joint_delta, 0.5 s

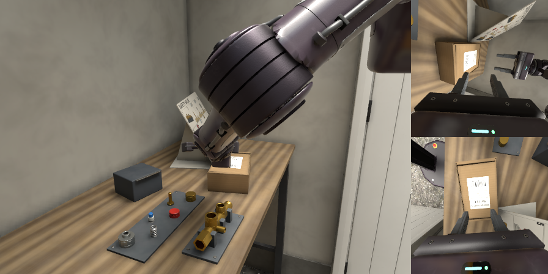R joints 82 38 -100 75 -71 5 19, 542 -215 1023, -4 12 -99, 95 31 0, 50. L joints 43 41 -85 91 -7 12 135, 485 -40 1006, 29 -88 -37, 11 -35 93, 50. Torso joints 924. Base. Camera 142 680 1276, 48 -83 -28, -87 -49 -2

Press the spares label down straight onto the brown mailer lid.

done
